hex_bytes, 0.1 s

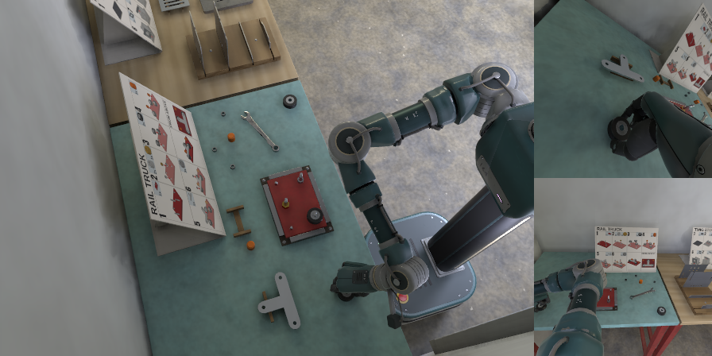R 204 1230 244, -1 100 0, -99 -1 16, 24, tips 15 19 124, 15 73 126, 6 44 74, -10 40 66, -21 39 60. Base. Camera 1245, 0 91 42, 100 0 0

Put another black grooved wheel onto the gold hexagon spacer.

7E481C7CE7F9803802E8180081C7FB80B7E37F18007FF7F28008008007FF8017F3800800800
